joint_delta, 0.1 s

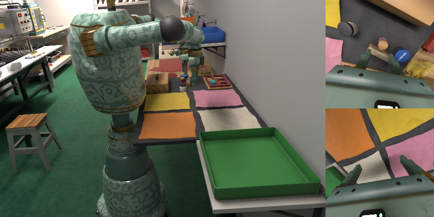R joints 102 7 -107 93 -108 88 -122, 411 19 170, 0 0 -100, 0 100 0, 110. L joints 86 88 -106 121 101 -83 76, 314 423 90, 1 0 -100, -30 95 0, 50. Torso joints 435. Base. Camera 503 -1197 583, -19 89 -42, 98 18 -7

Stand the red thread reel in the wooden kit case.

R500500500499500500500500 L485513495511484513422500 B500500500
